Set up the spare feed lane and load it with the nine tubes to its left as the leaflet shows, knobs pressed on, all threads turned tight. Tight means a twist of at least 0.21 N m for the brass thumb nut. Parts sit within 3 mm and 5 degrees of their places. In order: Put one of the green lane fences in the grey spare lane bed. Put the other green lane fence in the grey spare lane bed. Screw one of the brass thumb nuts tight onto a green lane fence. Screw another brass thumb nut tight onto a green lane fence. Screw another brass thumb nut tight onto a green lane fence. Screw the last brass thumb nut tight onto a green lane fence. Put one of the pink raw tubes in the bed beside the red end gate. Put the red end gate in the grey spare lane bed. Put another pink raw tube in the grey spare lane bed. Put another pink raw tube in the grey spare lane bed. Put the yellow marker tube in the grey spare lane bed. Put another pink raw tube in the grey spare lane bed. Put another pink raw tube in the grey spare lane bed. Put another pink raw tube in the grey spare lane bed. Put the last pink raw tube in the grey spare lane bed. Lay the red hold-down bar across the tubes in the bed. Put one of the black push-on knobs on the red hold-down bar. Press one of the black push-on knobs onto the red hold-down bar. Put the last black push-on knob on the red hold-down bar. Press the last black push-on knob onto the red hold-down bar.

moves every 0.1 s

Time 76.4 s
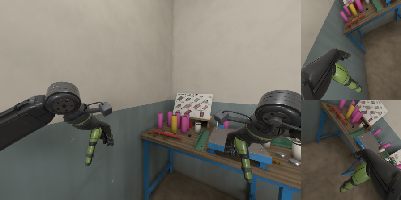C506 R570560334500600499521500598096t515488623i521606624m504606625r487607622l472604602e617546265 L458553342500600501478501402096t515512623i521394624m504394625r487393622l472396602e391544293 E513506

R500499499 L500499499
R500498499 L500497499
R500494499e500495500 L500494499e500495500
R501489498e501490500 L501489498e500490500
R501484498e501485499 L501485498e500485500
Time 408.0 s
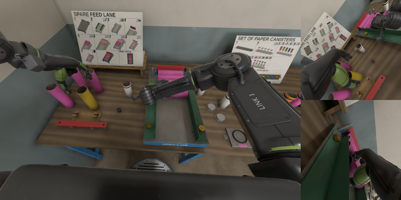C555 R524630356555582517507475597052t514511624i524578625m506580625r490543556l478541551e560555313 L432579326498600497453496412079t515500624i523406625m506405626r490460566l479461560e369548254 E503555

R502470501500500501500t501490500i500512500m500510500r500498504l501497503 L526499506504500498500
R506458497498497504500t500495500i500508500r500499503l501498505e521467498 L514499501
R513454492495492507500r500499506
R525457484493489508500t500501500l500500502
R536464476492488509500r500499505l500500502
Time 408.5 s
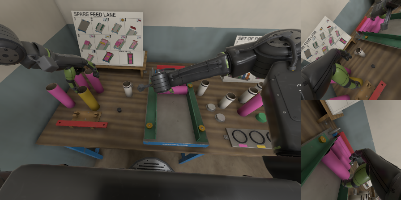C555 R531609352545588517496483598070t515504624i524589625m506590625r490541564l479539556e577539310 L439579328500600500453500412082t515502624i523405625m506405625r490460566l479461560e371547258 E503555

R541469472491487509500r500500502
R542472470491487510500r500500502l500500502e571480456
R542474469491488511500e569486446
R541474469492489511500l501500502e566495437
R542473470492490512500e560504429
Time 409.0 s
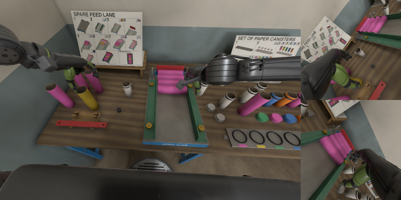C555 R552594336523597511476495597070t515504624i524589625m506590625r490540566l479539559e615530284 L438579328500600500453500412082t515502624i523405625m506405625r490460566l479461560e370547258 E503555

R542473471492490514500e550512424
R541472472492491514500
R539472474493493512500
R532475479495495509500
R523482485496496506500
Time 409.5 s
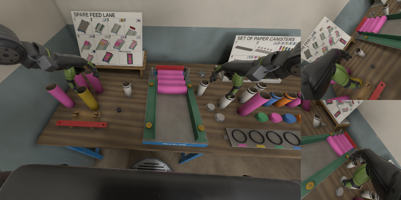C554 R571580323501600502463499593070t515504624i524589625m506590625r490540566l479539559e634540248 L438578328500600500453500412082t515502624i523405625m506405625r490460566l479461560e369548259 E503555

R512490492
hold
hold
hold
hold
hold
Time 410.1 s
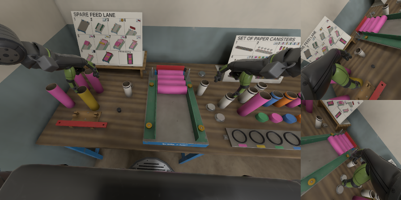C554 R573579322500600500462500593070t515504624i524589625m506590625r490540566l479539559e635542244 L438579328500600500453500412082t515502624i523405625m506405625r490460566l479461560e370548259 E503555

B497497500
B490488500
B481475500
B473465500
B468459499
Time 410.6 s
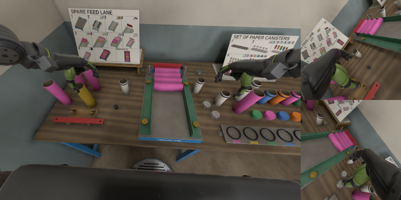C555 R574579320501600500463501593070t515504624i524589625m506590625r490540566l479539559e637543241 L440579327501600500453500412082t514502624i523405625m506405625r490460566l479461560e372547257 E503555

B468460499
B472465500
B480475500
B491489500
hold
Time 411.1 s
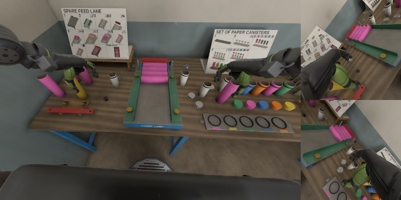C554 R571579322499600500463499593070t515504624i524589625m506590625r490540566l479539559e632542247 L437578329499600501453500412082t515502624i523405625m506405625r490460566l479461560e367548260 E503555

hold
hold
hold
hold
hold
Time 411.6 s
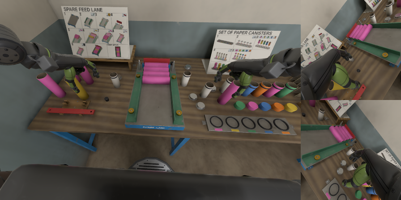C555 R573579321500600500462500593070t515504624i524589625m506590625r490540566l479539559e635542244 L438579328500600500453500412082t515502624i523405625m506405625r490460566l479461560e370548259 E503555

hold
hold
hold
L491497511
L482494522500500499500
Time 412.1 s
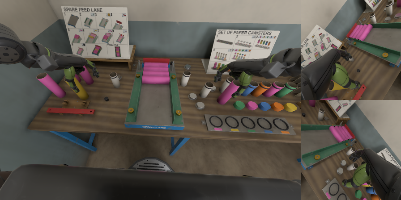C555 R573579322500600500463500593070t515504624i524589625m506590625r490540566l479539559e635542244 L438579329500600500453500412082t515502624i523405625m506405625r490460566l479461560e370548259 E503555

L474495532501501498500
L468497539501501496500
L464500542502501494500
L462504541503502492500
L461509538503502489500
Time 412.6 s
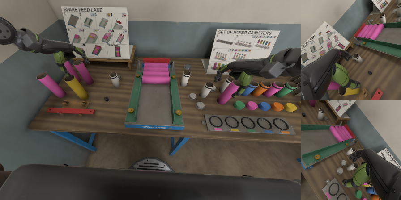C555 R573579322500600500463500593070t515504624i524589625m506590625r490540566l479539559e635542244 L420578351510600501451506413082t515502624i523405625m506405625r490460566l479461560e371549264 E503555

L461511535503502486500
L463512529503501483500
L467510520504499482500
L472505505503496483500
L476501492501493484500
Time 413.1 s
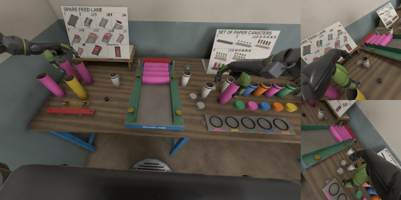C555 R573579321500600500463500593070t515504624i524589625m506590625r490540566l479539559e635542244 L404583365537593506454524414082t515502624i523405625m506405625r490460566l479461560e373553267 E503555

L475505483498489487500
L471513479495485490500
L466524482493484493500
L464531487492484494500
L467532492493484493500
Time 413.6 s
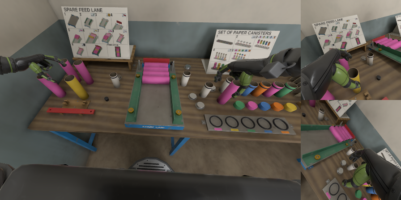C554 R573579322500600500463500593070t515504624i524589625m506590625r490540566l479539559e635542245 L386593357554583511485523404082t515502624i523405625m506405625r490460566l479461560e369553256 E503555

L472529494494484492500
L478523496495484490500
L483517496496485489500
L489511497498489491500
L494507498499492493500
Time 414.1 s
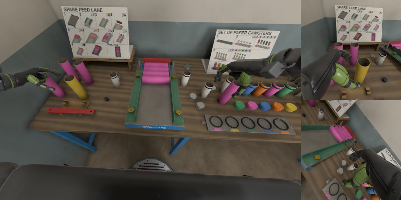C554 R573579322500600500462500593070t515504624i524589625m506590625r490540566l479539559e635542244 L376604356564574519513514402082t515502624i523405625m506405625r490460566l479461560e369554253 E503555

L497505498499493493500
L497504498499493493500
L498503499499494494500
L499502499500495495500
L500502499500495495500
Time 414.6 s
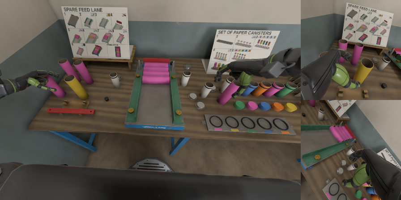C554 R573579322500600500463500593070t515504624i524589625m506590625r490540566l479539559e635542245 L373607356570566526527510404082t515502624i523405625m506405625r490460566l479461560e369556252 E503555

L499502498500495494500
L499501499500495493500
L500502499500493492500
L500502499500491490500
L502503499499492491500
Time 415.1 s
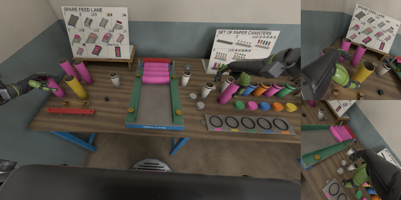C554 R573579322500600500463500593070t515504624i524589625m506590625r490540566l479539559e635542245 L373609356576554536541504409082t515502624i523405625m506405625r490460566l479461560e369561249 E503555

L507504501500495493500e502512494
L509503502501497496500e501512498
L505502501
L502499500
hold
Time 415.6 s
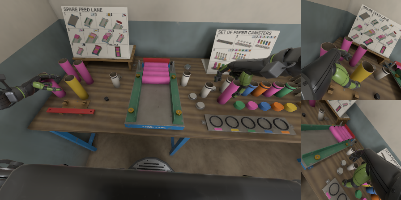C554 R573579322500600500463500593070t515504624i524589625m506590625r490540566l479539559e635542245 L375610357577549540546501411082t515502624i523405625m506405625r490460566l479461560e369565247 E503555

hold
L507502502t500494500i500506500m500505500
L514507506e503513503
L517509507t500494500i500505500m500505500e505520501
L518509507t500495500i500506500m500505500e505519502
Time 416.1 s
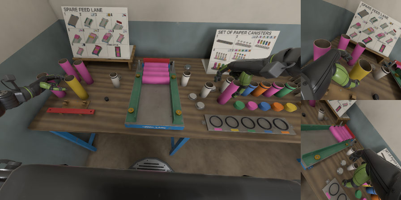C554 R573579322500600500462500593070t515504624i524589625m506590625r490540566l479539559e635542245 L381614360577549540545501411070t515495624i523411625m506410625r490460566l479461560e371570248 E503555

L518509507t500495500m500505500e505516503
L518509507t500495500i500505500m500505500e506517503
L517509507t500495500i500505500m500505500e506516504
L514507506t500495500i500505500m500505500e505513504
L508503503t500496500i500505500m500505500e503507502
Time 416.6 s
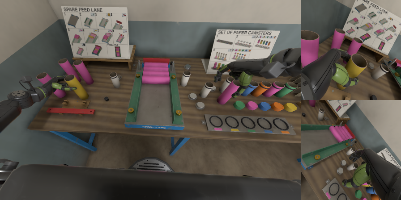C554 R573579322500600500463500593070t515504624i524589625m506590625r490540566l479539559e635542245 L388618364577549540545501411055t515488624i523419625m506418625r490460566l479461560e373578250 E503555

Lt500496500i500505500m500505500
Lt500501500i500505500m500505500
Lt501500500i501500500m500501500
Lt501492500i500501500m500502499l500500499
Lt501484499i500504500m500504499r500500497l500500497
